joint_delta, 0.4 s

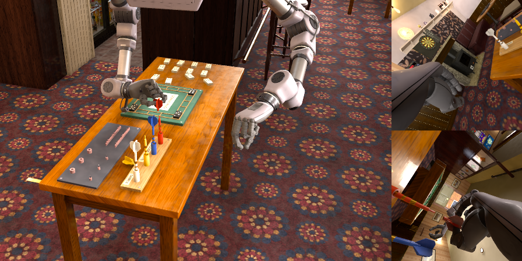R joints -49 -3 83 -77 87 -49, 83 -14 185, 79 62 0, -61 77 19, 1, tips 15 33 108, 21 53 109, 5 45 63, -12 42 56, -28 40 51. L joints -34 46 104 -77 25 84, 350 301 213, 43 -6 -90, -55 78 -31, 12, tips 15 -33 124, 22 -61 125, 5 -60 125, -11 -40 66, -27 -38 59. Torso joints 657. Base. Camera 1472 305 940, -85 -11 -52, -15 99 2

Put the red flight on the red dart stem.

R523497455486525458499t501507498i499494497m500500500r500499501l500500500 L500500500501500499501t500500500i500501500r500500500l500500500 B500500500
